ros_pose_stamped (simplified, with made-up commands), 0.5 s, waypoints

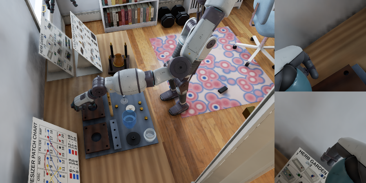R 817 -219 463, 0 0 -100, 100 0 0, 119, tips 21 -14 152, 30 130 154, 6 130 155. L 900 227 34, 3 -1 -100, -98 19 -3, 29, tips 24 -24 133, 25 -93 135, 9 -54 92. Base. Camera 881 1011 1162, -24 -55 -80, -91 41 -1
right_pose: {position: {x: 0.8170, y: -0.2188, z: 0.4628}, orientation: {x: 0.707, y: 0.707, z: -0.002, w: 0.002}}
right_gripper: {position: 0.1190}
right_thumb: {thumb_x: 0.0213, thumb_y: -0.0136, thumb_z: 0.1519}
right_index: {index_x: 0.0299, index_y: 0.1296, index_z: 0.1536}
right_middle: {middle_x: 0.0057, middle_y: 0.1303, middle_z: 0.1545}
left_pose: {position: {x: 0.9003, y: 0.2275, z: 0.0342}, orientation: {x: -0.635, y: 0.772, z: -0.011, w: 0.009}}
left_gripper: {position: 0.0293}
left_thumb: {thumb_x: 0.0243, thumb_y: -0.0237, thumb_z: 0.1330}
left_index: {index_x: 0.0246, index_y: -0.0930, index_z: 0.1354}
left_middle: {middle_x: 0.0087, middle_y: -0.0539, middle_z: 0.0924}
base: {forward: 0.0000, left: 0.0000, turn_left: 0.000}

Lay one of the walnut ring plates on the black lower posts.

right_pose: {position: {x: 0.8172, y: -0.2190, z: 0.4624}, orientation: {x: 0.707, y: 0.707, z: 0.000, w: 0.000}}
right_thumb: {thumb_x: 0.0212, thumb_y: -0.0135, thumb_z: 0.1519}
right_index: {index_x: 0.0300, index_y: 0.1295, index_z: 0.1536}
right_middle: {middle_x: 0.0057, middle_y: 0.1302, middle_z: 0.1545}
left_pose: {position: {x: 0.9003, y: 0.2277, z: 0.0187}, orientation: {x: -0.639, y: 0.769, z: -0.015, w: 0.012}}
left_gripper: {position: 0.0184}
left_thumb: {thumb_x: 0.0244, thumb_y: -0.0305, thumb_z: 0.1331}
left_index: {index_x: 0.0258, index_y: -0.0839, index_z: 0.1354}
left_middle: {middle_x: 0.0087, middle_y: -0.0545, middle_z: 0.0921}
base: {forward: 0.0000, left: 0.0004, turn_left: 0.000}
